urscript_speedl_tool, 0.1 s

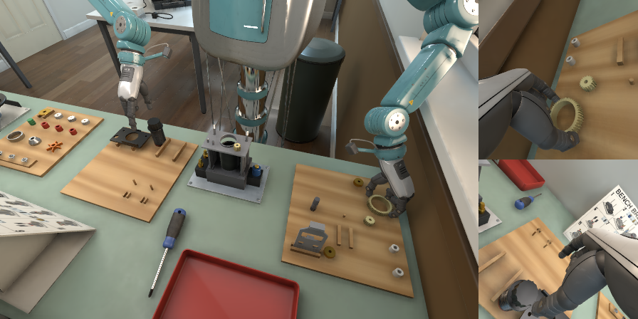R -280 423 553, 0 100 0, -19 0 -98, 57, tips 15 -2 124, 15 96 125, 6 44 74. L 379 539 335, 0 100 0, -48 0 88, 36, tips 15 -12 124, 15 -83 125, 6 -43 74. Base. Camera 567, 0 74 67, 100 -1 0

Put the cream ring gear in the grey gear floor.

speedl(in_tool([0.000, 0.000, 0.000, 0.00, 0.00, 0.00]), a=5) # right
rq_move(103) # right
set_thumb([0.000, 0.000, 0.000]) # right
set_index([0.000, 0.000, 0.000]) # right
set_middle([0.000, 0.000, 0.000]) # right
speedl(in_tool([0.000, 0.000, 0.000, 0.00, 0.00, 0.00]), a=5) # left
rq_move(170) # left
set_thumb([0.000, 0.000, 0.000]) # left
set_index([0.002, -0.011, 0.000]) # left
set_middle([0.000, 0.000, 0.000]) # left
set_base([0.000, 0.000, 0.00])
